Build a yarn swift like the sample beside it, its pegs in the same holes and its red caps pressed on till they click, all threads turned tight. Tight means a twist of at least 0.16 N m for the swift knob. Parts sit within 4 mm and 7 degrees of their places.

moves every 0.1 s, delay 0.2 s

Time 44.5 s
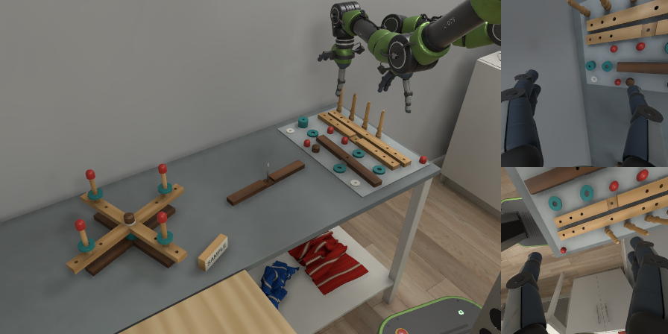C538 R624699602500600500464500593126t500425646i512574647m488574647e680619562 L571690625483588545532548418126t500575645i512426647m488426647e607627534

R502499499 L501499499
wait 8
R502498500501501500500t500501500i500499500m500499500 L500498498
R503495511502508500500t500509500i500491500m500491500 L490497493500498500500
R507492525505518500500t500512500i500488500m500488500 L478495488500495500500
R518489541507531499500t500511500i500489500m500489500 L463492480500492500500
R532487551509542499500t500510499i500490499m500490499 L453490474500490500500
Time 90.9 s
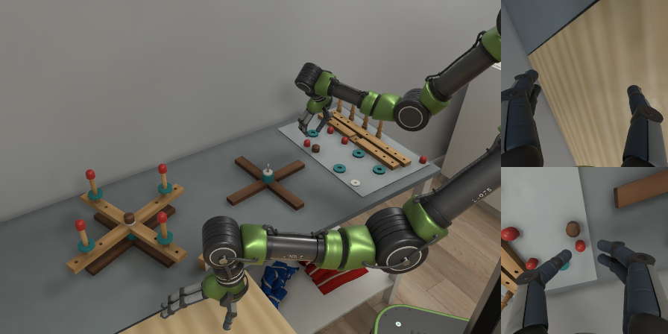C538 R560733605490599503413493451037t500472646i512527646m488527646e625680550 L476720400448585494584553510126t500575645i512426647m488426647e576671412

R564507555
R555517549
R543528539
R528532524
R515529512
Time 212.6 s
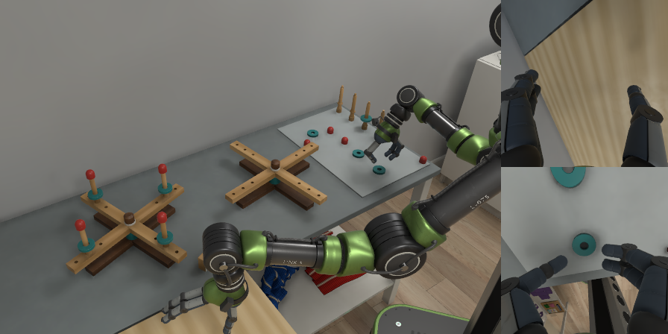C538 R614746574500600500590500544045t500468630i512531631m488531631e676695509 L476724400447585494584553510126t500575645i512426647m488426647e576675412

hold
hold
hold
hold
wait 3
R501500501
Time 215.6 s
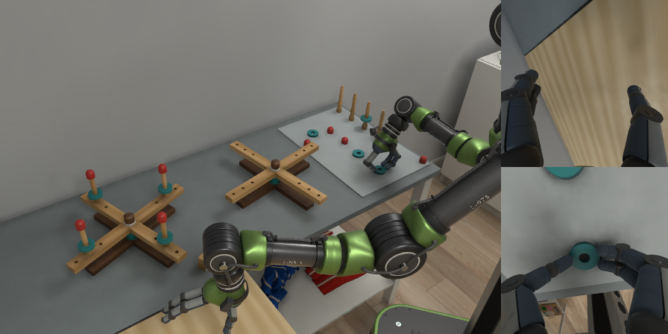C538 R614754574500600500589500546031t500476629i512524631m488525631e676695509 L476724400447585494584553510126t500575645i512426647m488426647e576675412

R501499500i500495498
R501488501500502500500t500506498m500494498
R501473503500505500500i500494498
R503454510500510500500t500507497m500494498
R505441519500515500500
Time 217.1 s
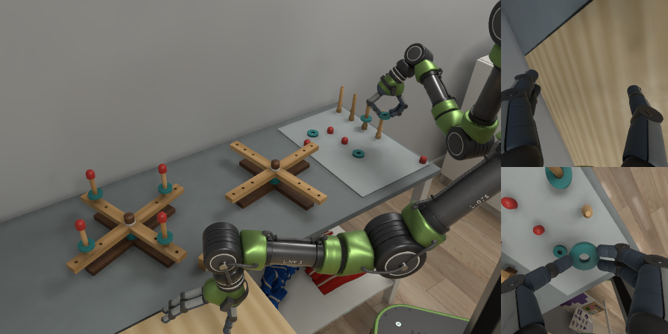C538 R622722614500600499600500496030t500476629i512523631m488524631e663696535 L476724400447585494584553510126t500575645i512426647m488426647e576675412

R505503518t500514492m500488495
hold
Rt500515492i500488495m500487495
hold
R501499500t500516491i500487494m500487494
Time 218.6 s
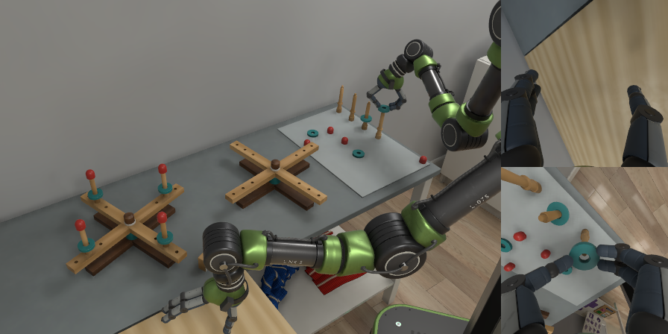C538 R624724626498600501599502487030t500476629i512523631m488525631e662695543 L476724400447585494584553510126t500575645i512426647m488426647e576675412

R501520500
R501528500
R501534499
R501536499
R501533499
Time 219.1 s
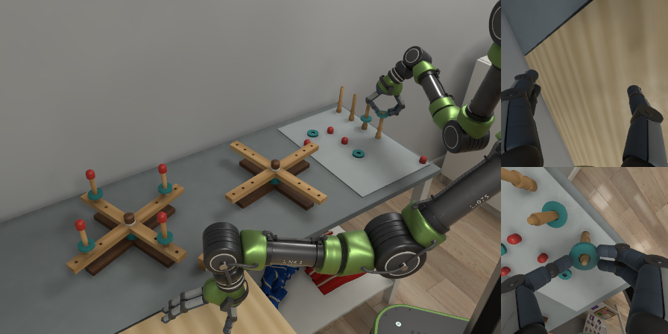C538 R624730626498600501599502487030t500476629i512523631m488525631e662695541 L476724400447585494584553510126t500575645i512426647m488426647e576675412

R500527499
R500518499
hold
hold
hold
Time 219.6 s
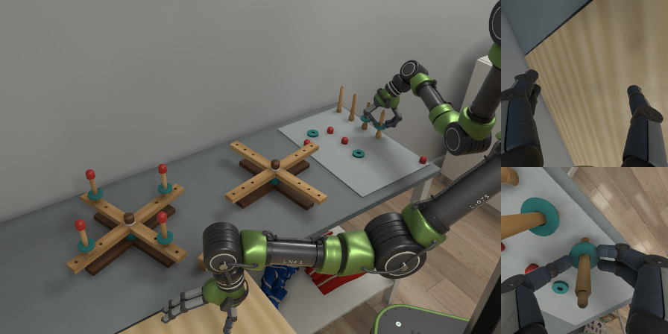C538 R624743626498600501599502487030t500476629i512523631m488525631e663696539 L476724400447585494584553510126t500575645i512426647m488426647e576675412

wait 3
Rt500509496i500493497m500492497
Rt500499500i500499500m500499500
Rt500498500i500502500m500502500
R501499499t500497500i500503500m500503500
R502496493t500496500i500505500m500505500
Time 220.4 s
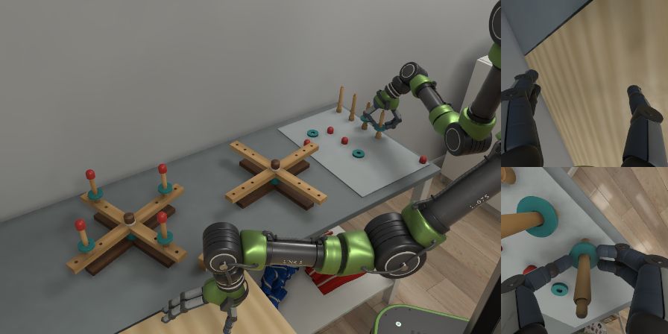C538 R624744625498600502599502487030t500476629i512523631m488524631e663696539 L476724400447585494584553510126t500575645i512426647m488426647e576675412

R503492483t500494500i500507500m500506500
R503493465t500495500
R500495448499500500500t500496500
R489498439499500499500
R475501439
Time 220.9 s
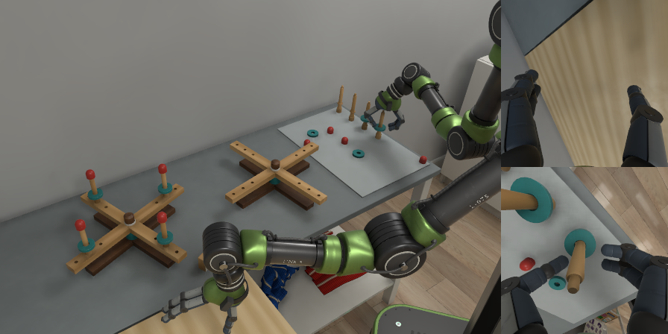C538 R624742619498600502599502487044t500469629i512530631m488531631e664696534 L476724400447585494584553510126t500575645i512426647m488426647e576675412

R458504452499500499500
R447508467
R446513481
R453518490499500500500
R468520495
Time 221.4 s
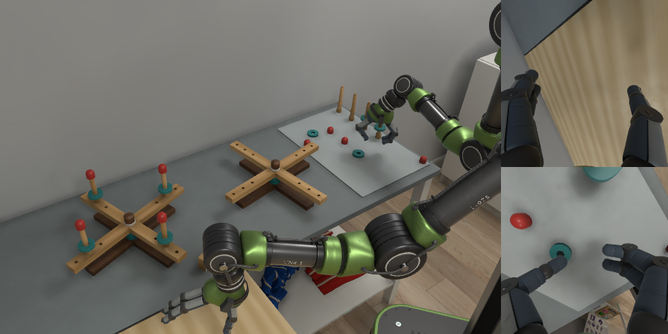C538 R611743599500600501599500486046t500468629i512531631m488531631e668697520 L476724399448585494584553510126t500575645i512426647m488426647e576675412

R482519498
R493514499
hold
R500503500
hold
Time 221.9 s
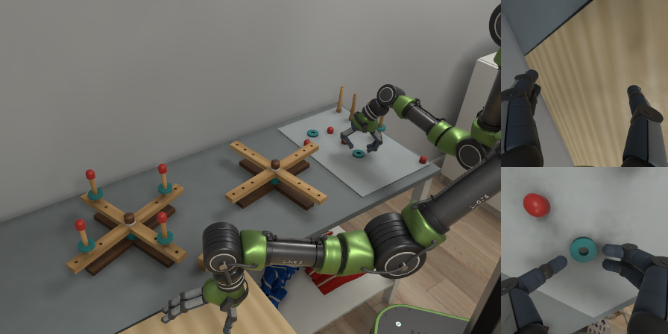C538 R601750597500600500599500486046t500468629i512531631m488531631e667697524 L476724400447585494584553510126t500575645i512426647m488426647e576675412

hold
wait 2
R501504500
R500508500
R500511500
R500510500
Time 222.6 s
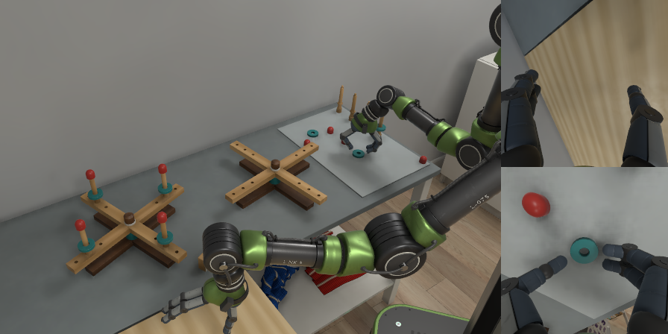C538 R600751597500600500599500486046t500468629i512531631m488531631e667697524 L476724400448585494584553510126t500575645i512426647m488426647e576675412

R501507500
hold
hold
hold
hold
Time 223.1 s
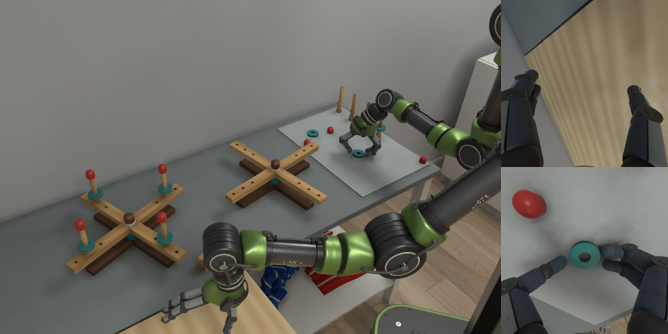C538 R600754597500600500599500486046t500468629i512531631m488531631e667697524 L476724400448585494584553510126t500575645i512426647m488426647e576675412

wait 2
Rt500508500i500493499m500493499
R500500500t500502500i500499500m500499500
Rt500510496i500493497m500493497
Rt500505500i500495500m500495500
Rt500504501
Rt500502502i500499501m500499501
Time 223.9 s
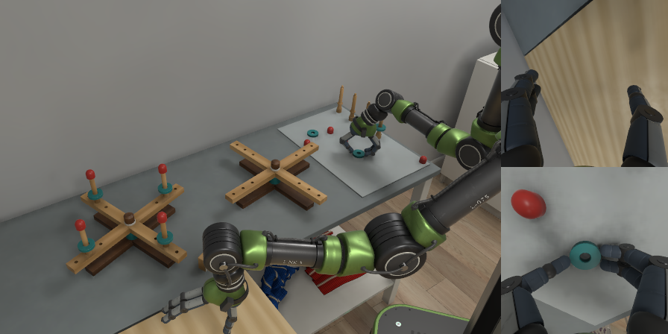C538 R600755597500600500599500486035t500475628i512527630m488527630e667697524 L476724400447585494584553510126t500575645i512426647m488426647e576675412

Rt500506497i500495498m500494498
Rt500514491i500488494m500488494
Rt500519487i500484492m500483492
R501498500
R501486501t500521487i500482492m500482491
R501471504
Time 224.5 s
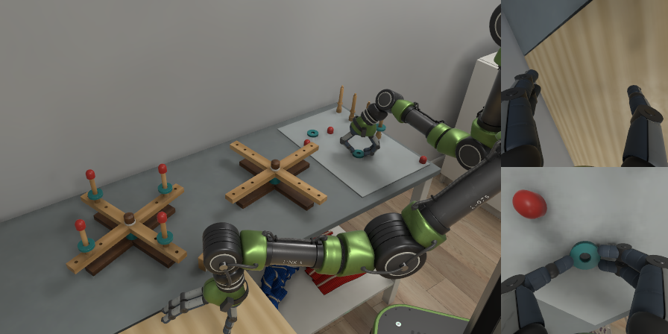C538 R600754597500600500599500486031t500477628i512525630m488525631e667697524 L476724400448585494584553510126t500575645i512426647m488426647e576675412

R502451513
R503439525
R504436543
R505442558
R506453571
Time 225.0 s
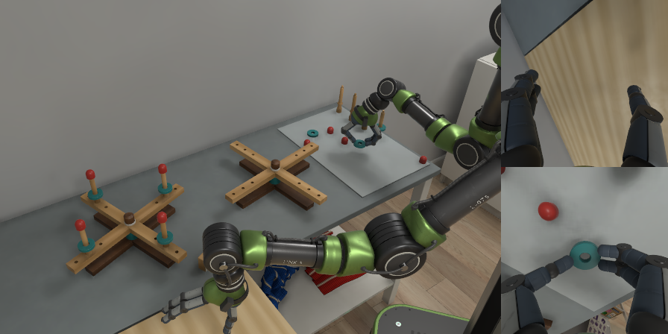C538 R600742601499600500599501487031t500477628i512525631m488525631e665697526 L476724400447585494584553510126t500575645i512426647m488426647e576675412

R507464579
R507474583500500499500
R507482584
R507488579
R507493570
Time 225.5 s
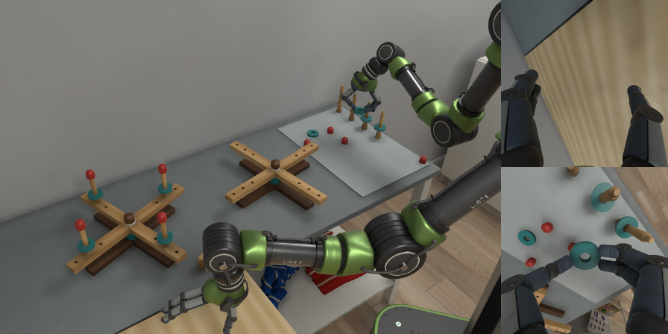C538 R601724628500600500599500486031t500477628i512525631m488525631e654693550 L476724400447585494584553510126t500575645i512426647m488426647e576675412

R505498553
R504501537
R503501520 L501499499
R502500509
hold
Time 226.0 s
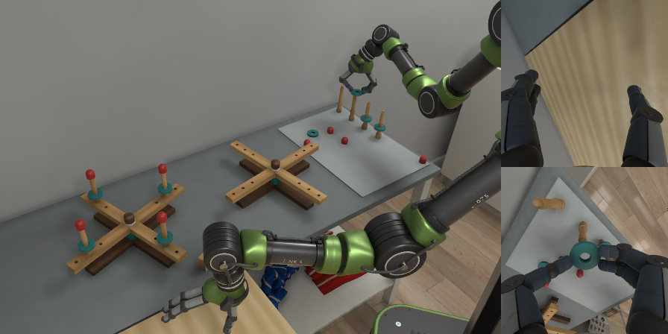C538 R603722654500600499599500486031t500477628i512525631m488525631e649683572 L476724400447585494584553510126t500575645i512426647m488426647e576675412

hold
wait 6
R500499498
hold
hold
R501499499
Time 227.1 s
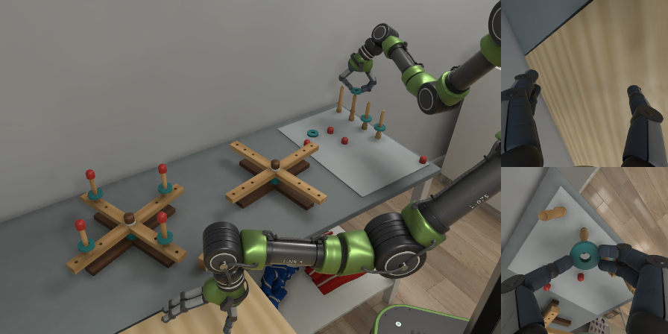C538 R603722656500600500599500486031t500477628i512525631m488525631e649682574 L476724400447585494584553510126t500575645i512426647m488426647e576675412

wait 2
R501502500501500501500
R500505500502500501500t500520488i500482491
R500508500
R500509500
R501510500
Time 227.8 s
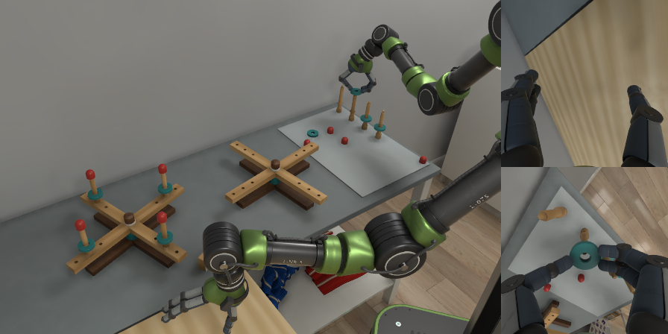C538 R603723657500600501599501486031t500477628i512525631m488525631e649682573 L476724400447585494584553510126t500575645i512426647m488426647e576675412

R501512500
R501520499
R501528499
R501533499
R501535498
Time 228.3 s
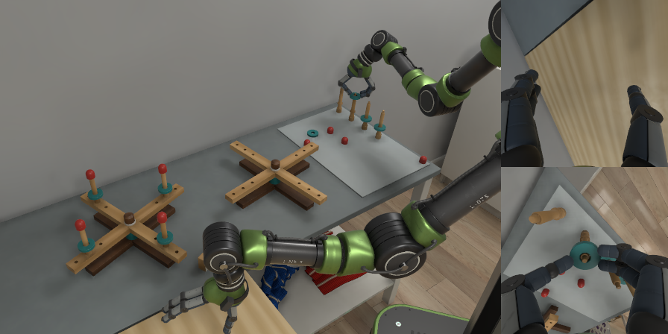C538 R603729657500600502599501486031t500477628i512525631m488525631e649683572 L476724400447585494584553510126t500575645i512426647m488426647e576675412

R501532498
R500527499
R500518499
hold
hold
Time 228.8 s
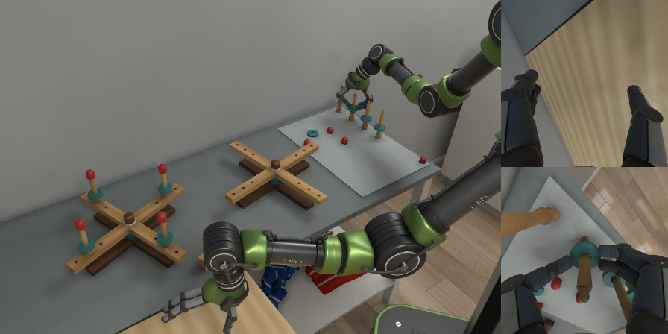C538 R603742656500600501599501486031t500477628i512525631m488525631e650683572 L476724400447585494584553510126t500575645i512426647m488426647e576675412

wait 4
Rt500511495i500490496m500490496
Rt500500501i500499500m500499500
Rt500498500i500501500m500501500
R501497499t500497500i500503500m500503500
R501486499t500496500i500505500m500505500
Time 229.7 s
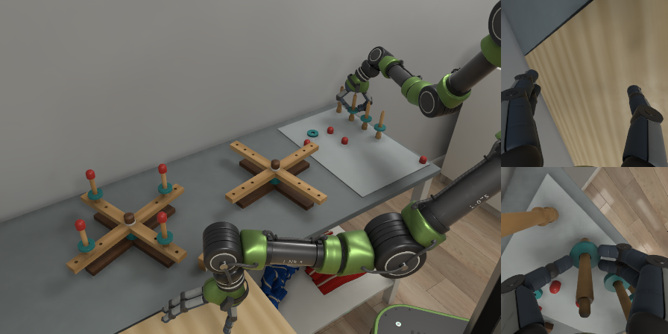C538 R603744656499600502599501486031t500477628i512525631m488525631e650683572 L476724400447585494584553510126t500575645i512426647m488426647e576675412

R500472499t500494500i500505500m500505500
R498452498500501500500t500494501i500504500
R492440494500503500500
R475443483500505500500
R457457471500507500500
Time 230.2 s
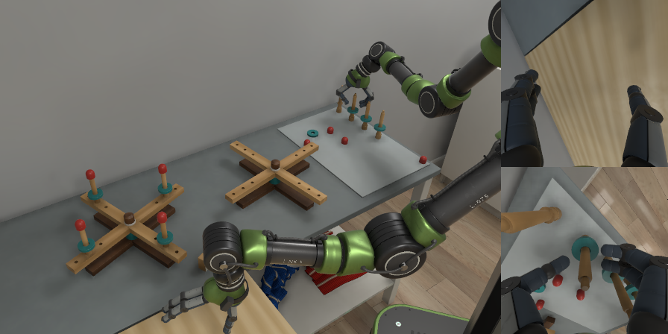C538 R603737656499600502599501486042t500471629i512530631m488530631e650683571 L476724400447585494584553510126t500575645i512426647m488426647e576675412

R442477461499508500500
R435493457499509500500
R433509456499509500500
R435523457499509500500
R443539462499509500500
